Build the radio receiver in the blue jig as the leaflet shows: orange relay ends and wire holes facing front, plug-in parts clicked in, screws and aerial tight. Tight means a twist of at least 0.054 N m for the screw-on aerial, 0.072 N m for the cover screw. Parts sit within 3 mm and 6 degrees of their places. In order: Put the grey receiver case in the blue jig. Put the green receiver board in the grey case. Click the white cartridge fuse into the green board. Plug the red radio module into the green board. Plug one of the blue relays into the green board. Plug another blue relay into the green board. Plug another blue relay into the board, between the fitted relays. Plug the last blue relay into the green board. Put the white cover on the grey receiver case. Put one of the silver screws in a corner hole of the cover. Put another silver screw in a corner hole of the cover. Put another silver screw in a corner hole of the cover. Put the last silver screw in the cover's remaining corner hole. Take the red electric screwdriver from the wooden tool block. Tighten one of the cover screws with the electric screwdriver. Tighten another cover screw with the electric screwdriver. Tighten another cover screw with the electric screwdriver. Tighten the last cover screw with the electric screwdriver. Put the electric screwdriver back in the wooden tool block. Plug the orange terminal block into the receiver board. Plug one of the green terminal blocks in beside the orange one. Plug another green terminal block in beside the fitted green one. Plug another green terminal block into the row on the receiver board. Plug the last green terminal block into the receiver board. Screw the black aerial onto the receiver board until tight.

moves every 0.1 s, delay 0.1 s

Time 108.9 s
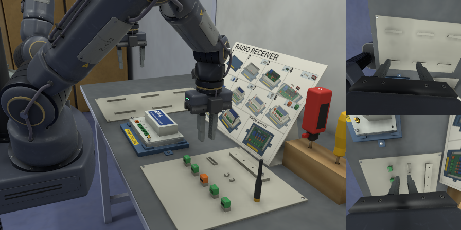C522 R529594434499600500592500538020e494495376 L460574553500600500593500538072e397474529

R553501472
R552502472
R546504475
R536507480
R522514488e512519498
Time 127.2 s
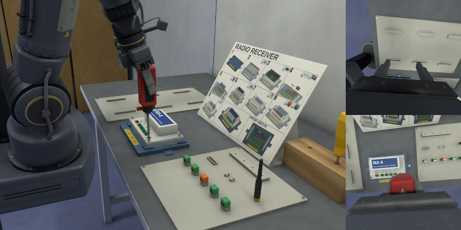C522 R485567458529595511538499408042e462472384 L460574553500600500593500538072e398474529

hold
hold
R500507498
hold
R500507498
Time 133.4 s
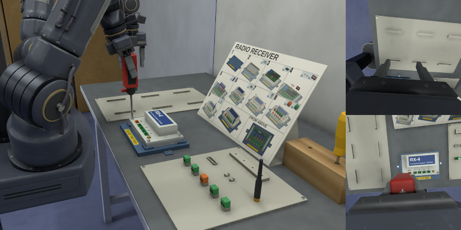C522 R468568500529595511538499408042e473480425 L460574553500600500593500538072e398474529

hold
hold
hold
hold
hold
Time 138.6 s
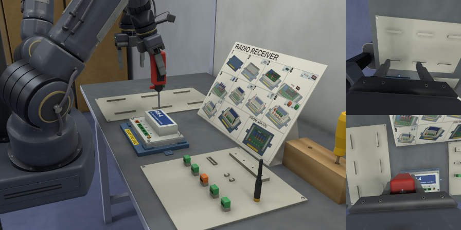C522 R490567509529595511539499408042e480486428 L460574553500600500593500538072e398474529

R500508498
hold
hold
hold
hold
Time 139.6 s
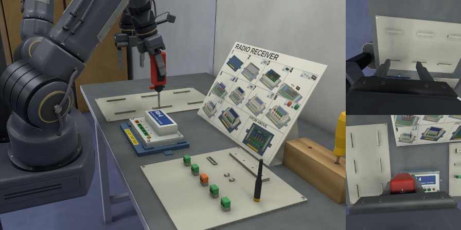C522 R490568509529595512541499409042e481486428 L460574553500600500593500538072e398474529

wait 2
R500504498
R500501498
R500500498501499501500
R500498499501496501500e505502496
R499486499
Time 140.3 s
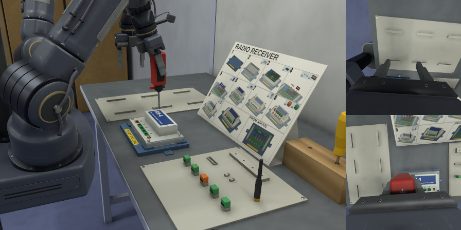C522 R491568509528595513541500409042e481486427 L460574553500600500593500538072e397474529

R499473499
R499464499
R500468495
R508478476
R517491454500501499500e501489458
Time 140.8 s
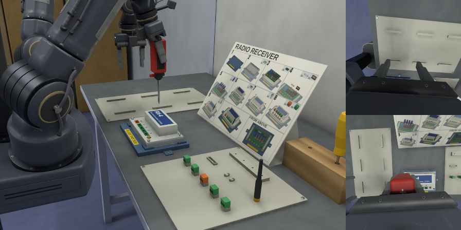C522 R491554508527595514543501410042e479482420 L460574553500600500593500538072e397474529

R523497441500503500500
R523498440500503500500
R522499442499503500500
R521501444499502500500
R517504454500502500500
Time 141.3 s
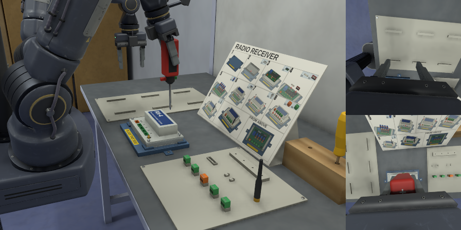C522 R502554481528595513540501408042e476477399 L460574553500600500593500538072e397474529

R512508467
R506515482
R501519494
R499514499
hold
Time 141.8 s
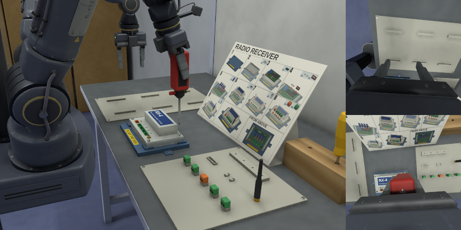C522 R508560467528595512539501408042e473476389 L460574553500600500593500538072e397474529

hold
hold
R499505499
R500512499
R500512499
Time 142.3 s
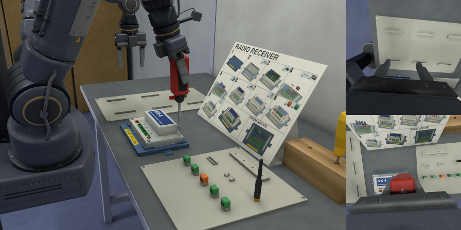C522 R508563467528595512538500408042e473476389 L460574553500600500593500538072e397474529

R499508499
R498505499
R499504499e506503502
R500506499e507504502
R500508499
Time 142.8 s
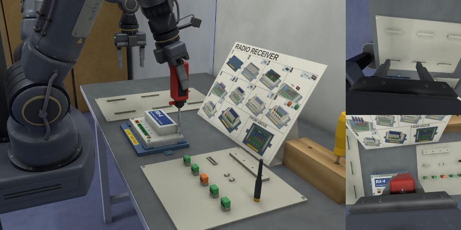C522 R508566467529595512539500408042e476477391 L460574553500600500593500538072e398474529

hold
hold
hold
hold
R500508499
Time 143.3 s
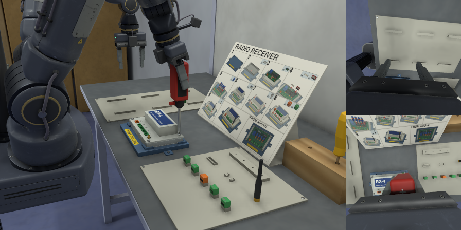C522 R508567467529595512539500408042e476477391 L460574553500600500593500538072e398474529

hold
R500508499
R500508498
hold
R500508498
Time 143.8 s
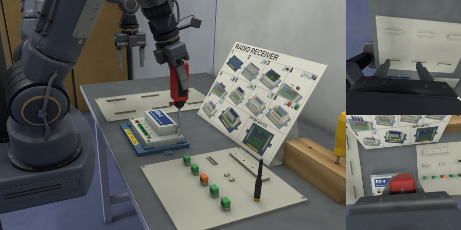C522 R508567467529595512539500408042e476477391 L460574553500600500593500538072e398474529

R500508499
hold
R500508499
hold
hold
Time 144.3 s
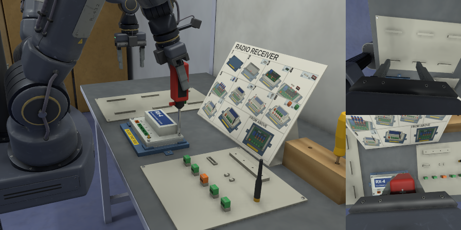C522 R508567467529595512539500408042e476477391 L460574553500600500593500538072e398474529

R500508498
hold
hold
R500508499
hold
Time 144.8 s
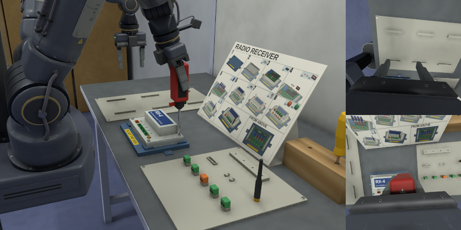C522 R508567467529595512539500408042e476477391 L460574553500600500593500538072e398474529

hold
hold
hold
R500507499
hold
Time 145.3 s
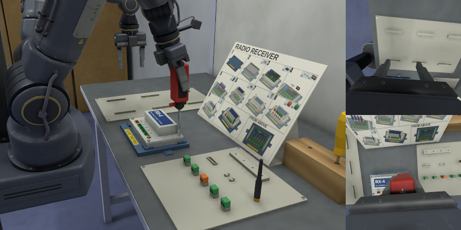C522 R508568467528595512539500408042e476478391 L460574553500600500593500538072e398474529

hold
R500507498501502500500
hold
hold
hold
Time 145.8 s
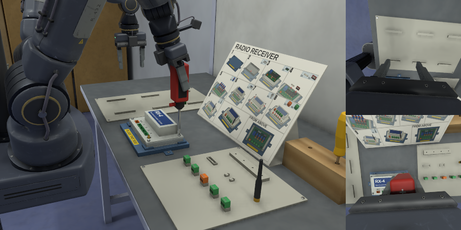C522 R508568467528595512541499409042e477478391 L460574553500600500593500538072e398474529

R500504498
R500501498
R500500498501499500500
R500498499501496500500
R499486499
R501472497
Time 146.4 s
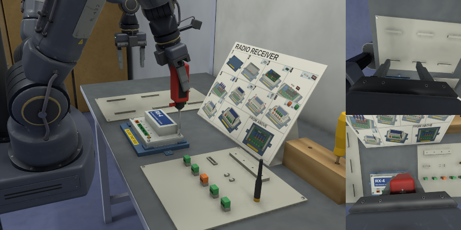C522 R508568467528595513543500410042e476478390 L460574553500600500593500538072e398474529

R512465484
R525468470500501500500
R535479459
R539491454
R542497452499501500500
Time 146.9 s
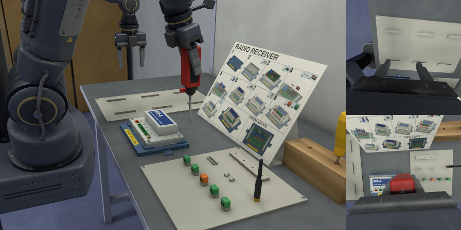C522 R519553454528595514543501410042e467475379 L460574553500600500593500538072e398474529

R542498454
R545498459500502499500
R551498464e518511493
R555498474500501500500
R559497483500501500500
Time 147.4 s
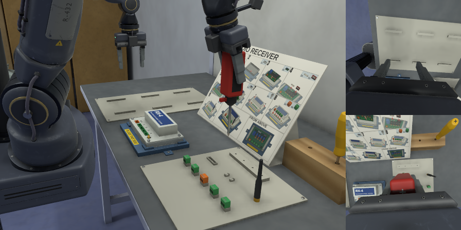C522 R542553434528595513541500409042e469477375 L460574553500600500593500538072e398474529

R562496492
R561496499500501499500
R561497502500502499500
R558498503
R549502503
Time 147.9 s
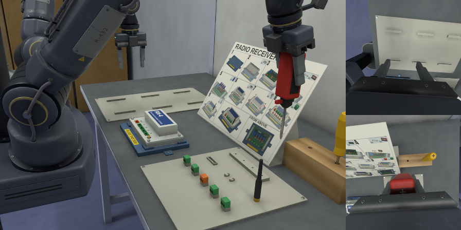C522 R574552430527595512539501408042e491491381 L460574553500600500593500538072e397474529

R536507502
R518508502500501499500
R504506501
R498502501
hold
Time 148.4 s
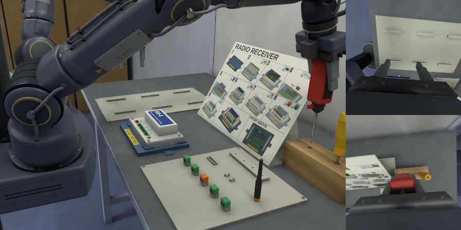C522 R590556431528595512538500408042e503502390 L460574553500600500593500538072e397474528

hold
hold
hold
R498498501
hold
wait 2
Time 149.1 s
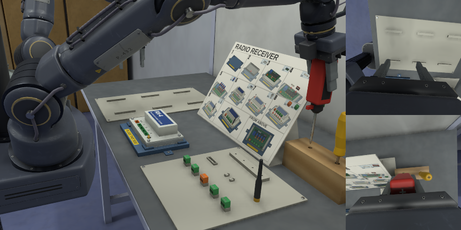C522 R590556431528595512538500407042e503502390 L460574553500600500593500538072e397474528

R499506500
R500514500
R500521499
R499524499
R498525499e505509494
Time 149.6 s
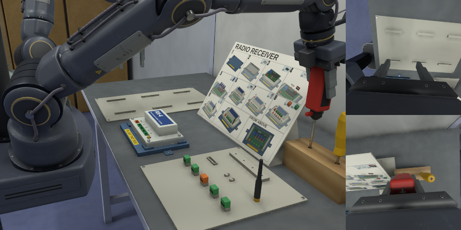C522 R591562431528595512538500407042e504503390 L460574553500600500593500538072e397474528

R499524500
R499520500
R498515500
R498507500
hold
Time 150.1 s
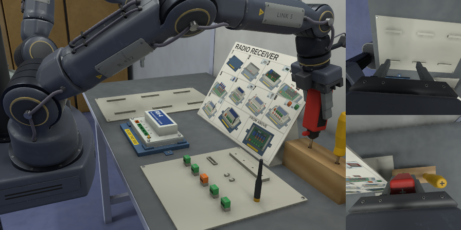C522 R591574431528595512538500408042e505507387 L460574553500600500593500538072e397474528

hold
R499499499500500500517
hold
hold
hold
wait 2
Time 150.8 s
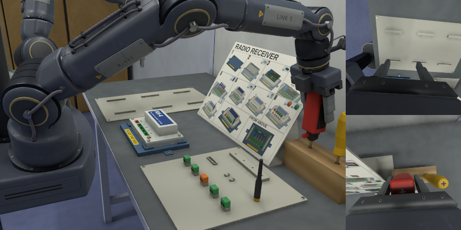C522 R591575431528595512538500407059e505507387 L460574553500600500593500538072e397474528

R491496497
R477491491
R466486486
R462484484
R457494486499489502467
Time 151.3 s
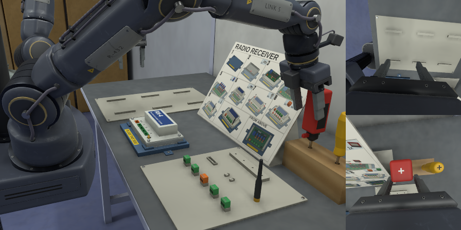C522 R581571427529595512538500407059e499500382 L460574553500600500593500538072e397474528

R448510488497471505500
R442522489495458507500e484497471
R439525488493453508500e487500474
R437525487492452507500e487499479
R438525487491452505500e487497484
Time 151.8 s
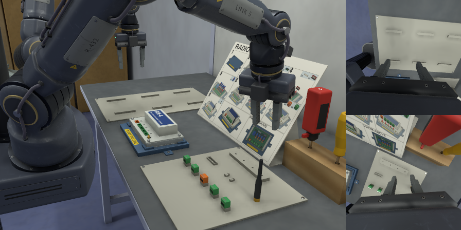C522 R553578420511598516584499445030e488493369 L460574553500600500593500538072e397474529

R439526486491452503500e487497487
R441526486491453502500e488496490
R448526487491457501500
R461523490493465500500
R478523494496478499500
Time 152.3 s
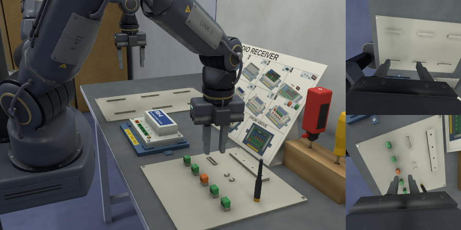C522 R524592414500600503597500524026e481490362 L460574553500600500593500538072e397474529

R489527497498489500500
R497522499
R500511500
R499502500
hold
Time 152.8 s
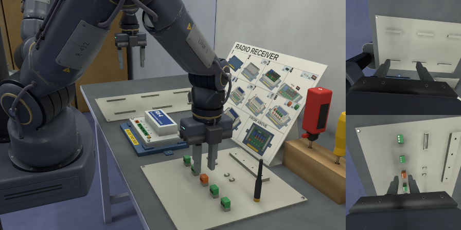C522 R520602412499600500592500538026e485494362 L460574553500600500593500538072e397474529

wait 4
R500499499
hold
hold
R500500500
hold
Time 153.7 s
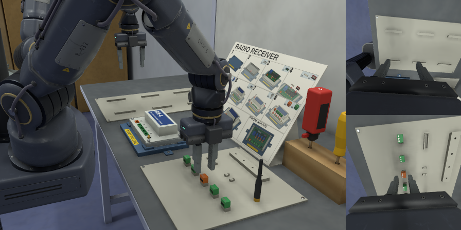C522 R520602412499600500592500538026e485494362 L460574553500600500593500538072e397474529

R499501500
R499507500
R499513501
R499515501
R499514500
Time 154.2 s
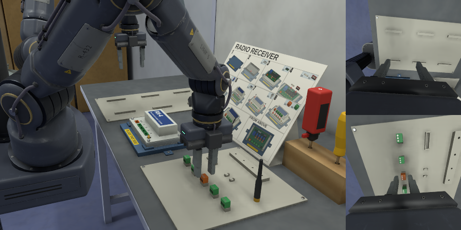C522 R520606413499600500592500538026e488497363 L460574553500600500593500538072e397474529

R499508500
R499502500
hold
R499499500500500499474
hold
R499499500500500500500
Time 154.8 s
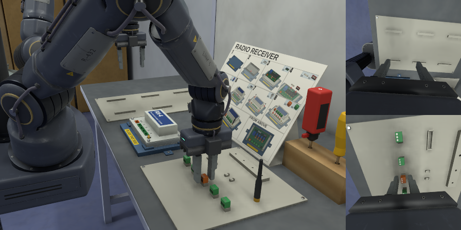C522 R520609413500600500592500538026e489498363 L460574553500600500593500538072e397474529

hold
hold
R499500499
R499497499
R499481499
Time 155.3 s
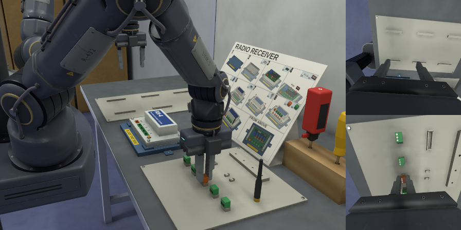C522 R520609413500600500592500538013e489498363 L460574553500600500593500538072e397474529

R500467500e482485497
R499474500
R499490500
hold
hold
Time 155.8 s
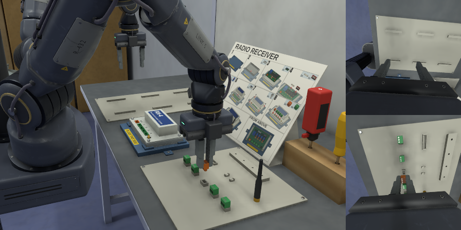C522 R520599413500600500592500538013e484493362 L460574553500600500593500538072e397474529

hold
R494487507
R488477517
R479477533
R470485547
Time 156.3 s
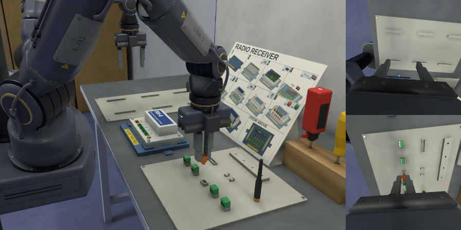C522 R518594416500600500593500538013e481490364 L460574553500600500593500538072e397474529

R467492554
R465497555e522505530
R465499556e524507534
R465499556e523508541
R465499555e520507546
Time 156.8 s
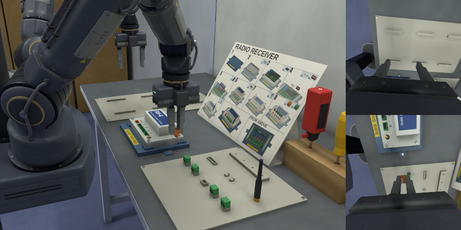C522 R501590443500600500592500538013e489490378 L460574553500600500593500538072e398474529

R465499556e517508550
R465499555e512509553
R465499555e507510555
R466500555e503510556
R466502554e499511557
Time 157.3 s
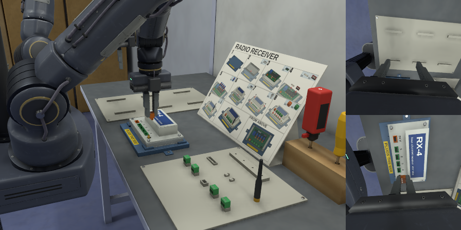C522 R481590475500600500592500538013e496495411 L460574553500600500593500538072e397474529

R472506543e497512547
R481510529
R490518515
R496524505
R500517499
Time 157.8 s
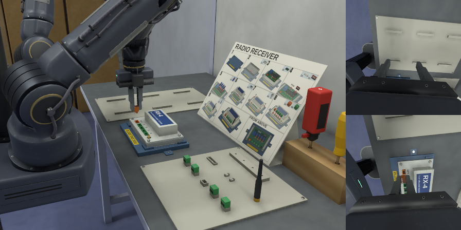C522 R470595493500600500592500538013e495500428 L460574553500600500593500538072e397474529

hold
hold
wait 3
R500499498
hold
hold
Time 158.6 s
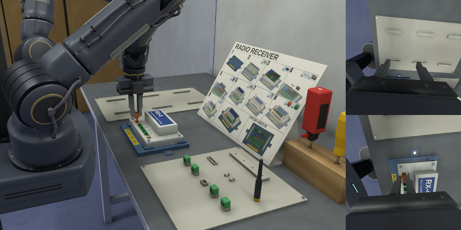C522 R471600492500600500592500538013e496501429 L460574553500600500593500538072e397474529

hold
R500502499
R500504499
R500507499
R499510499
R499512499
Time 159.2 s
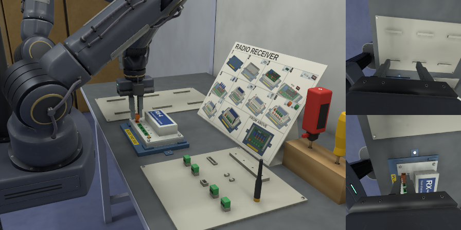C522 R471601492500600500592500538013e496502430 L460574553500600500593500538072e397474529

R500511499
R500510499
hold
hold
hold
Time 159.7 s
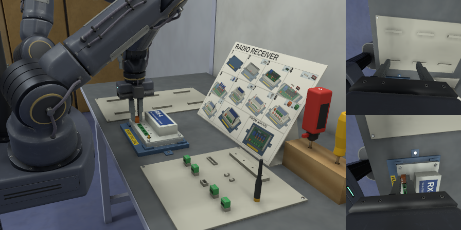C522 R471603493500600500592500538013e496503431 L460574553500600500593500538072e398474529

R500505498
R500501498500500500510
R499500498500500500508
hold
hold
hold
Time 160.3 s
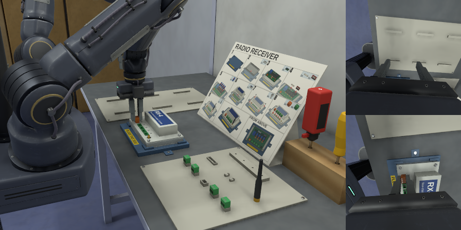C522 R471603492500600500592500538014e496503431 L460574553500600500593500538072e397474529

R500499499
R500497499
R500486499
R502475496500500500505
R513475480e503488470
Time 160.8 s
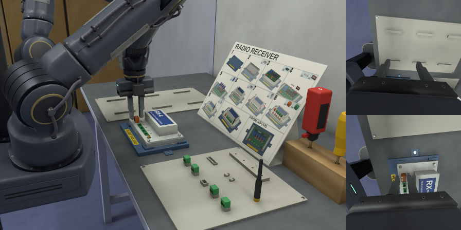C522 R471598492500600500592500538021e495500428 L460574553500600500593500538072e397474529

R525483462e508489455
R532491451
R533496449
R534498449
R533498451
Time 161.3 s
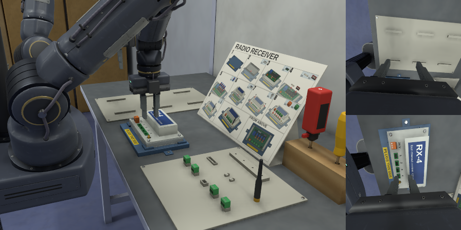C522 R487593469500600500592500538026e497494402 L460574553500600500593500538072e397474529

R533498450e493496451
R534499448
R534500449
R532501453
R526505461
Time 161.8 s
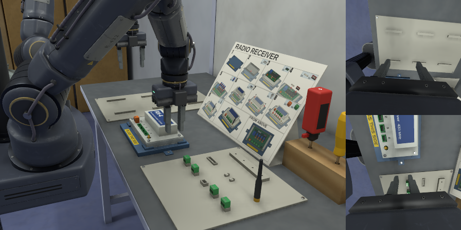C522 R504593445500600500592500538026e493492382 L460574553500600500593500538072e397474529

R518510471
R509518485
R503524494
R500518499
hold
